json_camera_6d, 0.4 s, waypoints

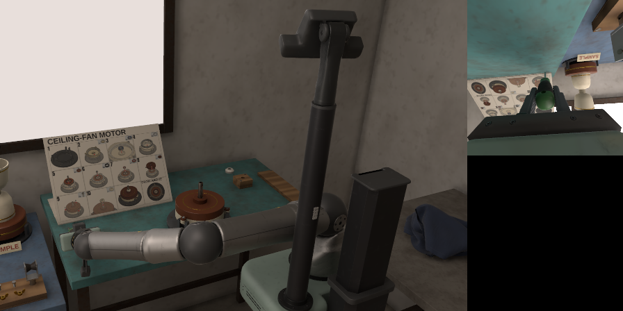R -485 244 1518, -44 1 90, -89 14 -44, 32. Camera 1748, 6 -91 -41
{"arm": {"position": [-0.485, 0.244, 1.518], "rotation": [0.131, 0.990, 0.048, -0.888, 0.139, -0.439], "gripper": 0.032}}

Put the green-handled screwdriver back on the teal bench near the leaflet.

{"arm": {"position": [-0.482, 0.272, 1.522], "rotation": [0.131, 0.990, 0.045, -0.888, 0.137, -0.438], "gripper": 0.000}}
